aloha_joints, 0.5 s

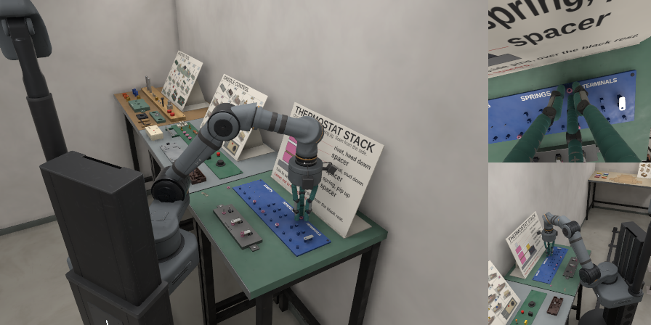R joints -21 87 32 72 -26 91 90, 379 -324 20, 1 0 -100, -5 -100 0, 19. Torso joints 585. Base. Camera -506 -617 713, 76 43 -48, 49 -87 -1
[-0.367, 1.517, 0.560, 1.255, -0.460, 1.580, 1.570, 0.15, 0.585, 0.000, 0.000, 0.000]

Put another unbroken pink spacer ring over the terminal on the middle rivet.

[-0.367, 1.517, 0.560, 1.255, -0.460, 1.580, 1.570, 0.00, 0.585, 0.000, 0.000, 0.000]
